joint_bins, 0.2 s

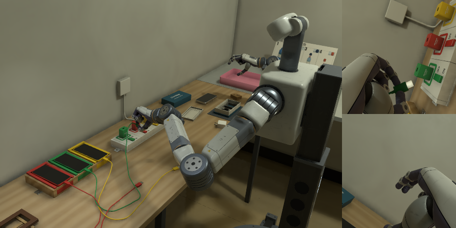R joints -21 42 53 114 90 -48 -32, 458 -521 222, 70 11 -70, 70 10 71, 69, tips 15 5 124, 23 88 126, 6 89 125, -10 40 66, -22 40 59. L joints 27 60 -33 123 22 -49 15, 583 278 140, 58 23 -78, -73 57 -37, 3, tips 18 -34 106, 19 -59 107, 6 -45 63, -10 -43 56, -22 -42 50. Torso joints 656. Base. Camera -246 1421 894, 45 -78 -44, -85 -52 5

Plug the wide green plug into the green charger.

128 128 128 128 128 128 128 182 128 128 128 128 128 128 128 128 128 128 128 128 128 128 128 139 123 116 118 125 142 103 0 128 128 128 127 128 129 128 128 128 128 128 128 128 128 128 128 128 128 128
